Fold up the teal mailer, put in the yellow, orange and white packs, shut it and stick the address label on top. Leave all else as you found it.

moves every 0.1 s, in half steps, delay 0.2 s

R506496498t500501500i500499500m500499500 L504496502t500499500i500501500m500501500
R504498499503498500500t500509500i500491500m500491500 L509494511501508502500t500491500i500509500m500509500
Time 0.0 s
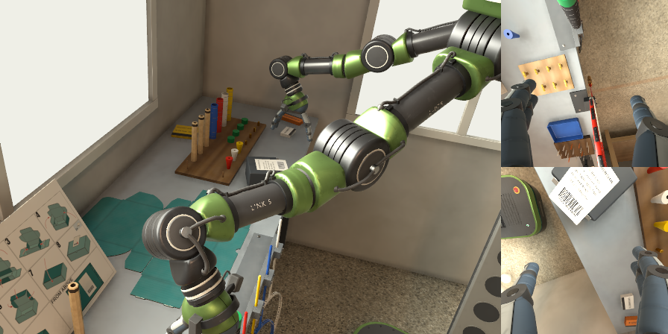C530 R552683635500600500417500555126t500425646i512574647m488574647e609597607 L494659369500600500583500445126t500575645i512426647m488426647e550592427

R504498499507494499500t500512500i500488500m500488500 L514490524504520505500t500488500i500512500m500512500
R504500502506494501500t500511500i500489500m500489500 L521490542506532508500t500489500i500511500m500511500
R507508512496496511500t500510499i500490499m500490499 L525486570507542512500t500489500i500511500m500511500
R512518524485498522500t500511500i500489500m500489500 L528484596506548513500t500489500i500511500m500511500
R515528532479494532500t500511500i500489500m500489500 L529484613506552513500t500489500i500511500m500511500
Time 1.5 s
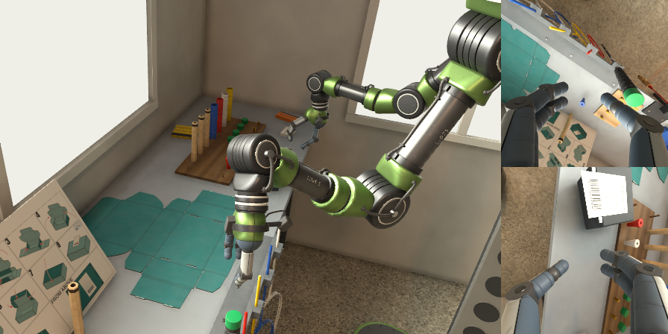C530 R562697641446581478419443490037t500472646i512526647m488526647e645633597 L505656430489598516511517402039t500528646i512473647m488473647e583637462

R550482435533410512500t500506499i500495499m500495499 L525524667511546501500t500496499i500503499m500503499
R541480436535418503500t500513496i500489497m500489497 L524528665511544501500t500489497i500509498m500509498
R527486450532432498500t500502500i500498500m500498500 L524530665511542501500t500503502i500500502m500500502
R516494472523454497500t500497501 L524532665513542500500t500497500i500502500m500502500
R507498487512474498500 L524536668513540497500t500505502i500497501m500497501
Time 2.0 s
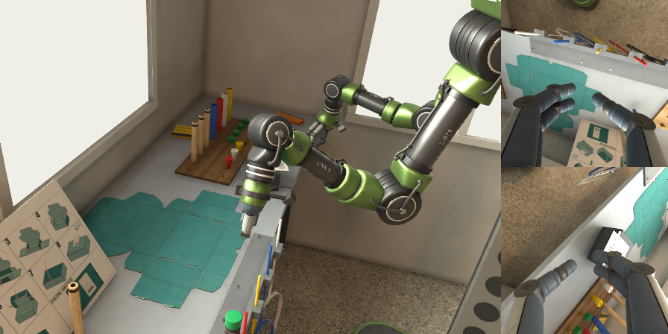C530 R571695629455582464446443438017t500483643i512518645m488518645e655640587 L510661462494597524480523405020t500518643i512481645m488481645e593641472

R505500496504490499500 L525540667513538497500
R503500498 L524544665516536498500i500498501m500498501
L524548662517534496500
R502498499 L523552661517532496500
L522556659517526496500
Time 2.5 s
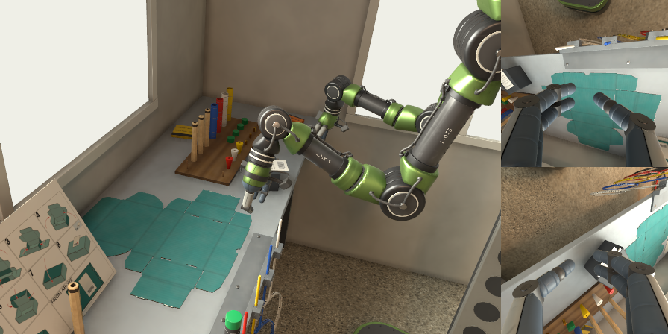C530 R573695627462585464457449426026t500478645i512521646m488521646e657641584 L516670502505594534452533418026t500522645i512479647m488479647e600643480

L522562659516518495500
L522568656517510492500
L520576653515504490500
L516576633514498492500
L511574601512496493500
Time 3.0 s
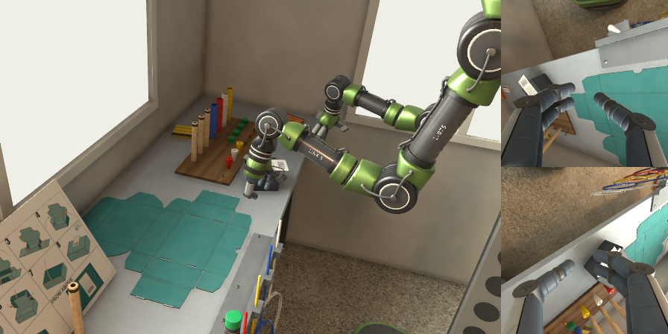C530 R573695627462585464456449426026t500478645i512521646m488521646e657641584 L520682533514589542444543429026t500522645i512479647m488479647e599642485

L506556562
L502532529
hold
hold
hold
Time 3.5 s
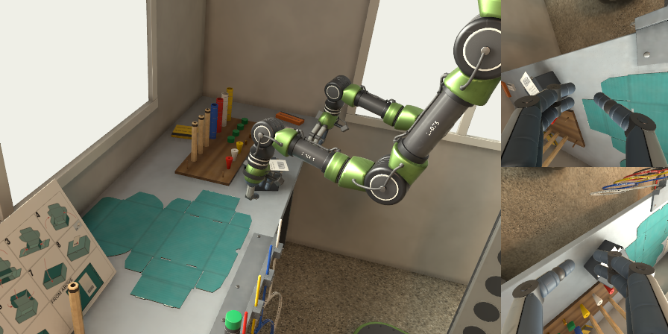C530 R573695627461585464456448426026t500478645i512521646m488521646e657641584 L522695551518586548446549431026t500522645i512479647m488479647e596641490

hold
hold
R502498499
R503498498 L500498497
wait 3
R502496499 L502496499
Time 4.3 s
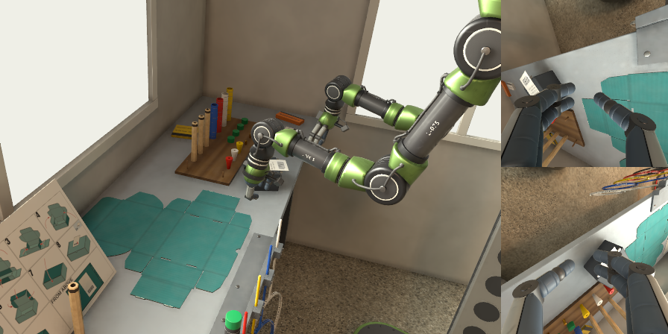C530 R573695627461585464456448426026t500478645i512521646m488521646e657641584 L522695550517586548447549431026t500522645i512479647m488479647e596641490

R502486499e497488502 L502488499e498488501
R502470499e497472502 L502472499e498472501
R502454499e497456502 L502454499e498456501
R502444499e497448502 L502444499e497448502
R502444499e497446502 L503444500e497446502
R502454499e497450502 L503454500e497450502
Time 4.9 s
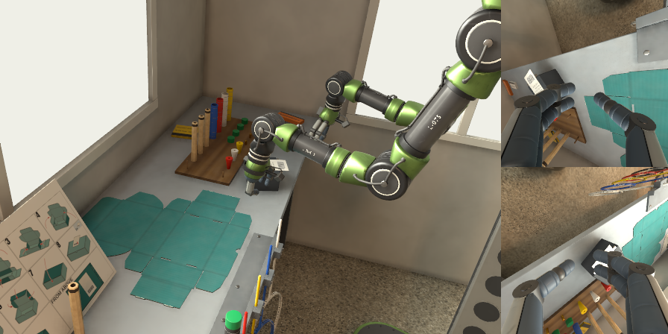C530 R573689627461585464456448426026t500478645i512521646m488521646e657637584 L522690550517586548447549431026t500522645i512479647m488479647e596637490

hold
L502488499
hold
hold
hold
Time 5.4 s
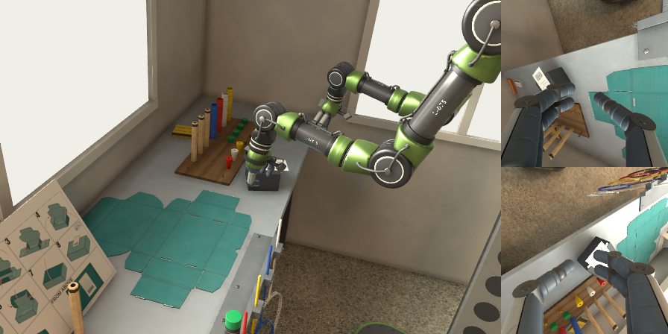C530 R573683627461585464456448426026t500478645i512521646m488521646e657629584 L522683551517586548447549431026t500522645i512479647m488479647e596629490

hold
B502501501
B508506505
B516513511
B525519516
B533525521
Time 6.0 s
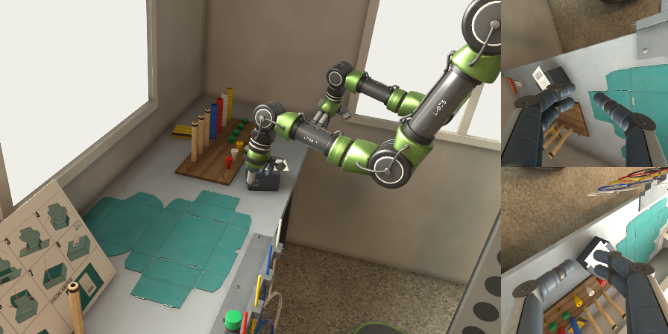C530 R571682626461585463457448426026t500478645i512521646m488521646e655629584 L521682550517586548447549431026t500522645i512479647m488479647e594629490

B540530525
R496500498 B545535529
L500500497 B548538531
B550539533
B551540534
